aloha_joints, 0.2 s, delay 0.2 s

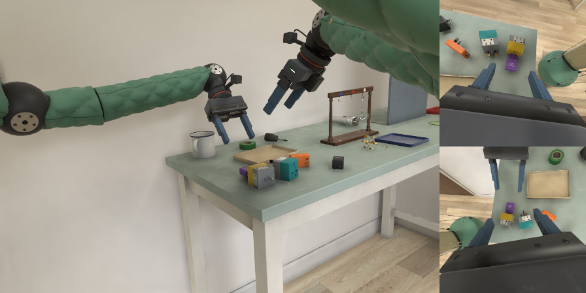R joints 9 56 -7 108 -95 74 -44, 701 -447 997, 30 56 -78, 88 -47 0, 84. L joints 49 -12 -47 54 69 -98 91, 757 -330 909, -50 -43 -75, -65 76 0, 70. Torso joints 819. Camera -61 -489 1100, 94 25 -25, 23 -97 -8
[0.861, -0.209, -0.815, 0.938, 1.203, -1.709, 1.587, 0.64, 0.160, 0.972, -0.116, 1.885, -1.667, 1.294, -0.760, 0.76, 0.819]

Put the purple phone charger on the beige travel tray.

[0.824, -0.236, -0.840, 0.871, 1.171, -1.653, 1.520, 0.55, 0.160, 0.971, -0.116, 1.886, -1.667, 1.294, -0.760, 0.76, 0.819]
